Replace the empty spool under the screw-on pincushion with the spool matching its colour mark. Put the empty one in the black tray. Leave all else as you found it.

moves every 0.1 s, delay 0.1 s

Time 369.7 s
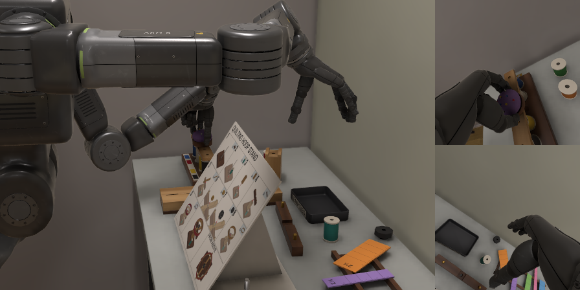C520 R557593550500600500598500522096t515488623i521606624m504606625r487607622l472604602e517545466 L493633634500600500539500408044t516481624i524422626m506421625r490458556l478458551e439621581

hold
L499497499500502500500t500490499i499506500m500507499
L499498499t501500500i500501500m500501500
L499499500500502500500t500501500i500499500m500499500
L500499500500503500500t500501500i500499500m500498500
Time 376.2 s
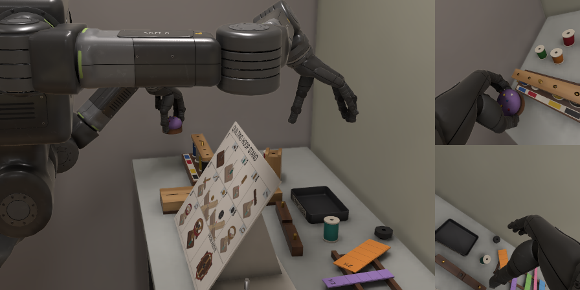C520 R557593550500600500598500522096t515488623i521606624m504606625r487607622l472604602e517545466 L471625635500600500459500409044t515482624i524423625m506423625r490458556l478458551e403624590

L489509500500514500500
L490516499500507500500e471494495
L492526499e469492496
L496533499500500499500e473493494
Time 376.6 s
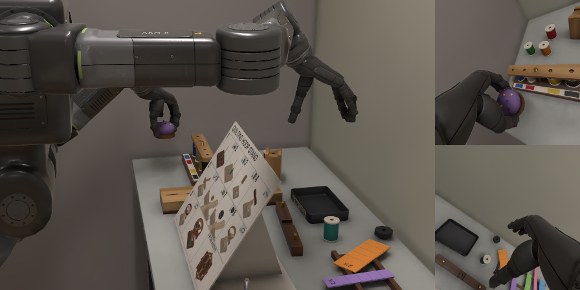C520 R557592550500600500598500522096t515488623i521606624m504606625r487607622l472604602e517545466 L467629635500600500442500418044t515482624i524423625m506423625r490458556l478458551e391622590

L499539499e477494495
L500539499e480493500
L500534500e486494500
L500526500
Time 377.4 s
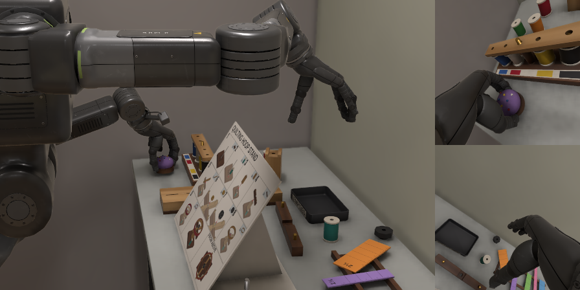C520 R557592550500600500598500522096t515488623i521606624m504606625r487607622l472604602e517545466 L466654635500600500442500418044t515482624i524423625m506423625r490458556l478458551e378619587

hold
Lt500479496m500510498r500499500
hold
Lt500484497i499509499m500507498
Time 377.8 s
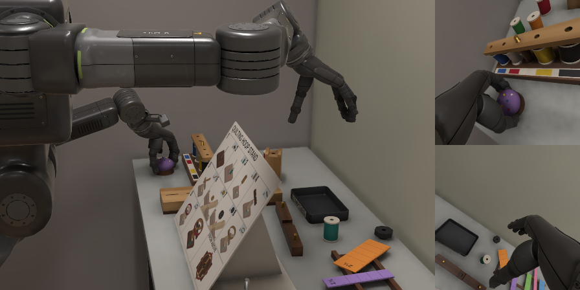C520 R557592550500600500598500522096t515488623i521606624m504606625r487607622l472604602e517545466 L466654635501600500442500418044t515482624i524423625m506423625r490458556l478458551e378619587

L500499499500501500500t501495500i500503500m500503500
Lt501500500i500499500m500499500r500501500
Lt501501500i500499500m500499500
L500498499500501500500t501501500i500498500m500498500
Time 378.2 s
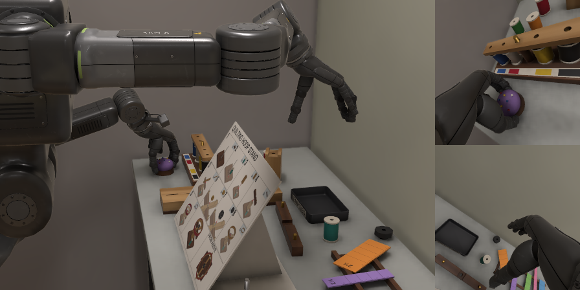C520 R557592550500600500598500522096t515488623i521606624m504606625r487607622l472604602e517545466 L466654635501600500441500419046t514484624i524422626m506422626r490457556l478458551e378619587

Lt500502500i500498500m500498500
L500497499500500500500t500506500i500494500m500495500r500500501l500501501
L500487499500499500500t500507500i499494500m500494500r500501502l501503503
L500475499t500505500i499496500r500501506l500501504
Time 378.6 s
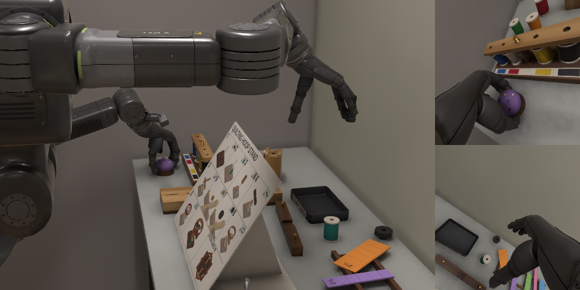C520 R557592550500600500598500522096t515488623i521606624m504606625r487607622l472604602e517545466 L466654635500600500441500419053t515487624i524419626m506419626r490458556l478459551e378618587

L500462500r500501504l501501503
L500454500l501500505
L503455499r500499504
L505462499l500500504
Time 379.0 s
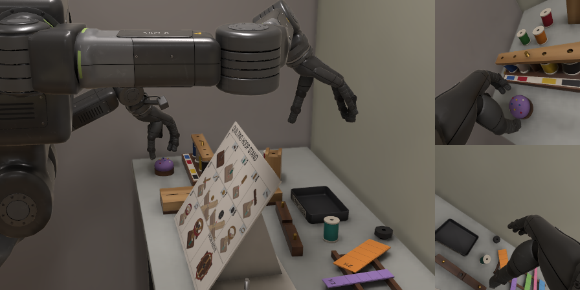C520 R557592550500600500598500522096t515488623i521606624m504606625r487607622l472604602e517545466 L466641635501600500441500419062t515492624i524415626m506415626r490460561l479461555e380619591

L509473499500505501500l500500502
L513482499500511501500r500500502
L517490499500515500500r500501501
L519493499500517500500r500501501
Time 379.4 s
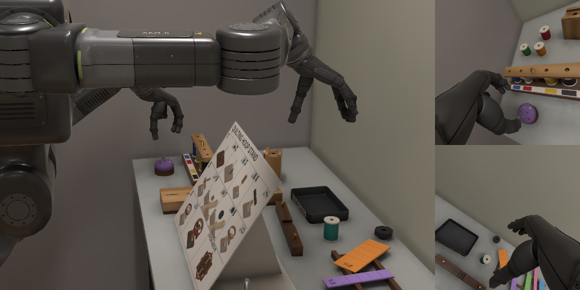C520 R557593550500600500598500522096t515488623i521606624m504606625r487607622l472604602e517545466 L469629635500600500436500423062t515492624i524415626m506415626r490459565l478461559e387619600

L521495498500518500500
L522496498500519500500
L523497498500519499500
L523497498500518499500
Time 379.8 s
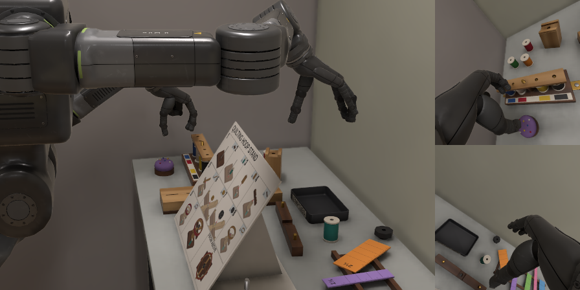C520 R557593550500600500598500522096t515488623i521606624m504606625r487607622l472604602e517545466 L477627635499600500419500442062t515492624i524415626m506415626r490460566l478461559e391616608

L522497498500518500500
L521497498500518500500
L519500499500517499500
L516505499500515499500
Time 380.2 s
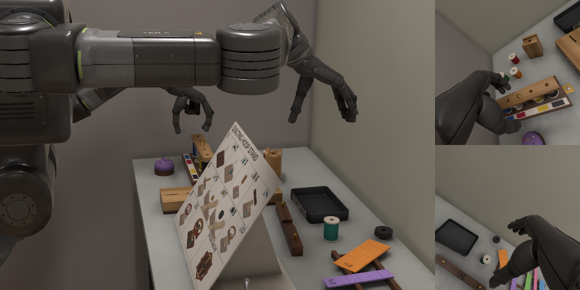C520 R557593550500600500598500522096t515488623i521606624m504606625r487607622l472604602e517545466 L487626635499600500406500465062t515492624i524415626m506415626r490460566l478461559e396613616

L511514499500510500500
L507522499
L503524498
L501521498
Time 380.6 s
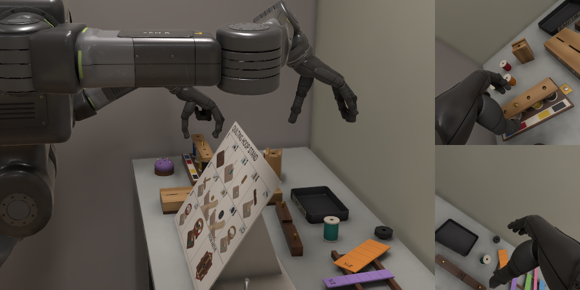C520 R557593550500600500598500522096t515488623i521606624m504606625r487607622l472604602e517545466 L492632635499600500402499480062t515492624i524415626m506415626r490460566l478461559e398612618

L499513499
hold
hold
hold
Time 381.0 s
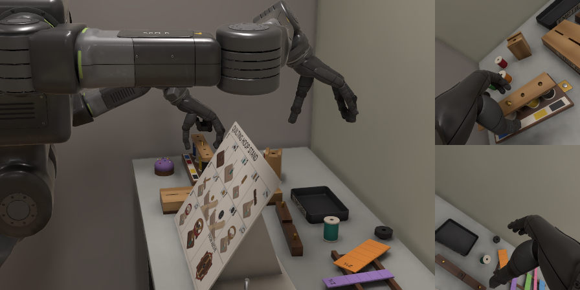C520 R557593550500600500598500522096t515488623i521606624m504606625r487607622l472604602e517545466 L493638635500600500402500479062t515492624i524415626m506415626r490460566l478461559e396613616

Lt500497500i500502500m500503500
L500499499500501500500t500491500i500508500m500509500
Lt500488500i500512500m500512500
L500498499t500489500i500512500m500513500
L500498499500501500500t500490500i500511500m500507500
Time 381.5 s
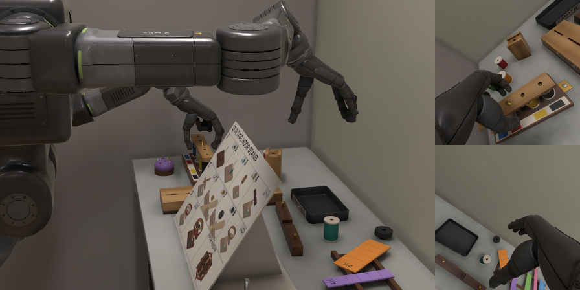C520 R557593550500600500598500522096t515488623i521606624m504606625r487607622l472604602e517545466 L493638635500600500402500480046t515484624i524422626m506423626r490460566l478461559e396613616

Lt500492500i500506500m500506500
L499499499t500497500i500504500
Lt501498499i500503499m500503499
L499499499500499500500t501492498i499506499m500505498r500500498l500500498
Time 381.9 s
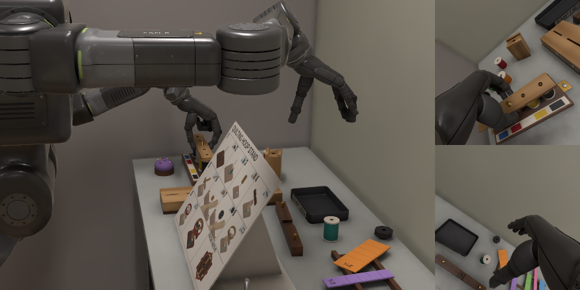C520 R557593550500600500598500522096t515488623i521606624m504606625r487607622l472604602e517545466 L493638635500600500402500481031t515477625i524431626m506431626r490460566l478461559e397613617

Lt501485496i499509498m500508497r500500497l501500497
L499499499501499500500t501484496i499509498r500500497
L499497499t501483496i499510497m499509497r500500497l501499497
L499492499r500500497
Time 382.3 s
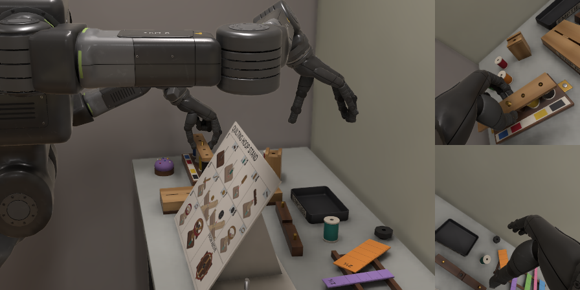C520 R557593550500600500598500522096t515488623i521606624m504606625r487607622l472604602e517545466 L493638635500600500402500480028t515475624i524432626m507432625r490460563l479461556e396613616

L500486499500501500500r500500497l500500498
L500482498500507499500m500509497r500500497l500500498
L500482497500513499500
L500487492500517500500t502483496r500499497l500499498
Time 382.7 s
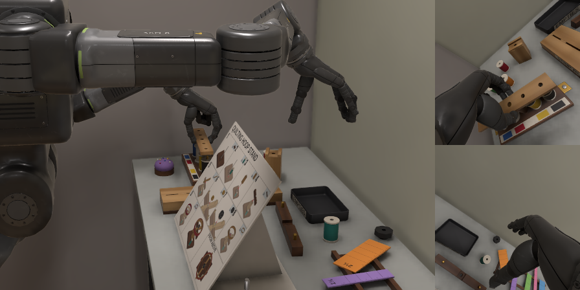C520 R557593550500600500598500522096t515488623i521606624m504606625r487607622l472604602e517545466 L493633634500600500401500486028t514476624i524433625m506432625r490460559l479460554e397612618

L502492487500517500500
L503496483500517500500
L503497481500518500500r500499499l500499499
L503498480500518500500
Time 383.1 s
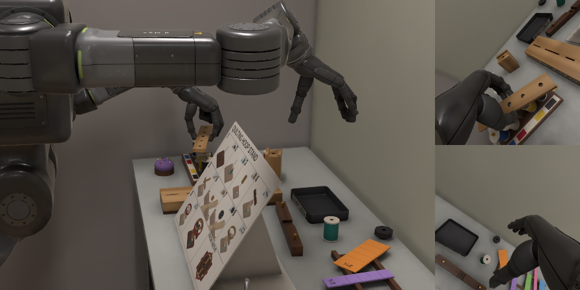C520 R557593550500600500598500522096t515488623i521606624m504606625r487607622l472604602e517545466 L494631629500600501401500510028t515476624i524433625m506432625r490459557l478459552e398608624

L503498479499518500500
L503499480499517500500r499499499
L503499481500517500500
L503501482500517500500
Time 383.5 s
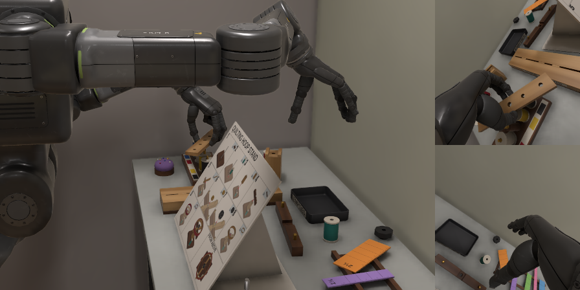C520 R557593550500600500598500522096t515488623i521606624m504606625r487607622l472604602e517545466 L495631621500600500406500535028t515476624i524433625m506432625r490458556l478458551e400606627

L502504485500517500500
L501508490500517500500
L500511496500516500500
L500508498500510500500
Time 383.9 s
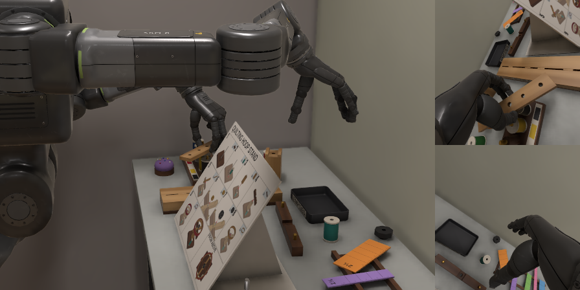C520 R557593550500600500598500522096t515488623i521606624m504606625r487607622l472604602e517545466 L496633616500600500418500557028t515476624i524433625m506432625r490458556l478458551e404605629

hold
L499499499500500499500
hold
hold
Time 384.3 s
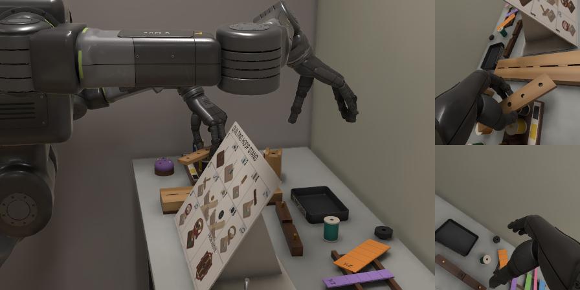C520 R557593550500600500598500522096t515488623i521606624m504606625r487607622l472604602e517545466 L496635616500600500421500562028t515476624i524433625m506432625r490458556l478458551e405605629

L500499499
L500501498
L500503498
L499504498
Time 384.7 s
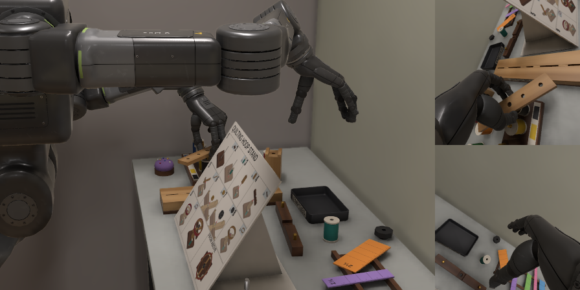C520 R557593550500600500598500522096t515488623i521606624m504606625r487607622l472604602e517545466 L497636616500600500421500562028t515476624i524433625m506432625r490458556l478458551e405605629

L499504499
L499503499
L499503499
L499504499
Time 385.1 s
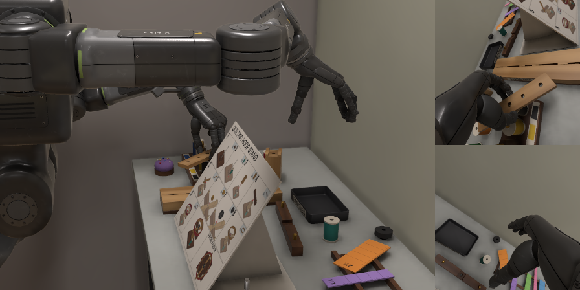C520 R557593550500600500598500522096t515488623i521606624m504606625r487607622l472604602e517545466 L497638616500600500421500562028t515476624i524433625m506432625r490458556l478458551e404605629

hold
L500500499
L500499499
hold
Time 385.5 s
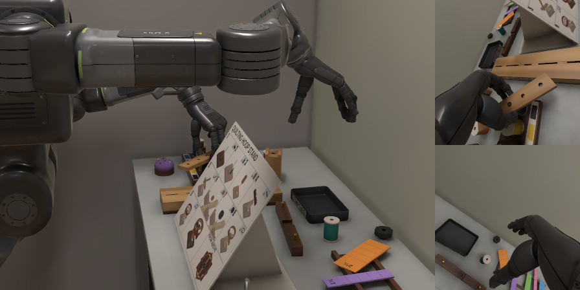C520 R557593550500600500598500522096t515488623i521606624m504606625r487607622l472604602e517545466 L497639616500600500421500562028t515476624i524433625m506432625r490458556l478458551e404606628

hold
L499499499500501500500t501491498i499505499m500504499
Lt501500500i500501500m500501500
Lt500501500i500499500m500499500
L499499499500501500500t500501500i500498500m500498500
Lt500501500i500497500m500497500
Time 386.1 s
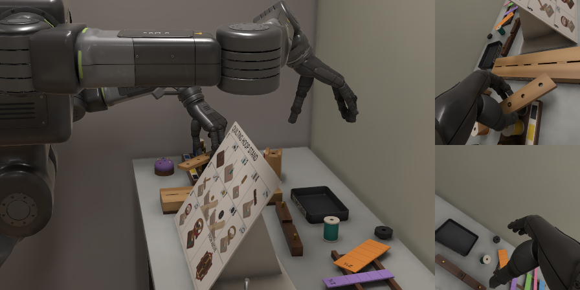C520 R557593550500600500598500522096t515488623i521606624m504606625r487607622l472604602e517545466 L497639616500600500422500562031t515478624i524432625m506432626r490458556l478458551e404606628

L500497499500499500500t500502500i500497500m500497500
L500488499500496500500t500507500i500493500m500492500r500500503l501502502e501501499
L499477499500493500500t500506500r500501504l501502503e501499501
L498475503500491500500t500504500i500495500r500502507l500502505e499497503
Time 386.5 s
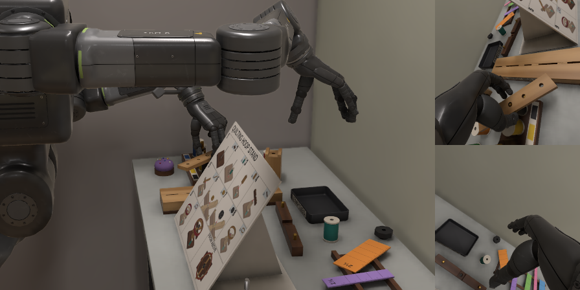C520 R557593550500600500598500522096t515488623i521606624m504606625r487607622l472604602e517545466 L497637616500600500421500561038t515480624i524427625m506427626r490458557l478459552e404606628

L497479509500489500500i500498500l500501504
L496487517500486500500r500500504
L495493522500484500500r500500502l501500502
L494498525501483500500r500500502
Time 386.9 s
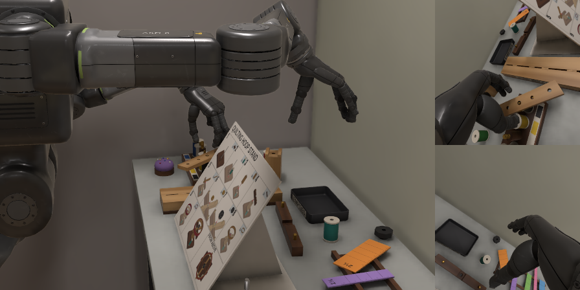C520 R557593550500600500598500522096t515488623i521606624m504606625r487607622l472604602e517545466 L496629620500600500412500548047t515484624i524423625m506422626r490459563l478461557e403604629

L494499526501482500500l501500502
L495499526500482500500r500500502l500500502
L495498526500482500500
L494499526500482500500
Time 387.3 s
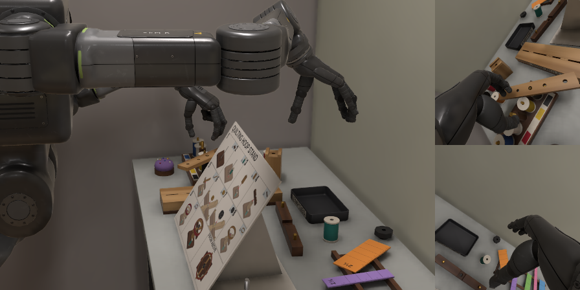C520 R557593550500600500598500522096t515488623i521606624m504606625r487607622l472604602e517545466 L493629631500600500403500524047t515485624i524423625m506422626r490459566l479461559e398604628

L494501524501483500500
L495507519501485500500
L497514513500487500500
L498523507500489500500e498512485
